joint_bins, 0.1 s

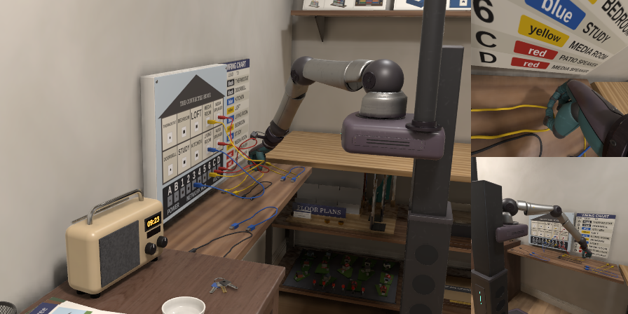R joints 39 90 -18 46 -102 -20 117, 580 -482 34, 6 7 -100, 79 -62 0, 0, tips 17 39 107, 19 52 108, 7 43 64, -10 41 58, -21 40 52. Torso joints 865. Base. Camera -43 1598 624, 31 -92 -24, -95 -33 1

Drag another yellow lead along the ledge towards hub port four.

132 117 131 139 128 121 125 1 128 128 128 128 128 128 128 128 128 128 128 128 128 128 128 128 128 128 128
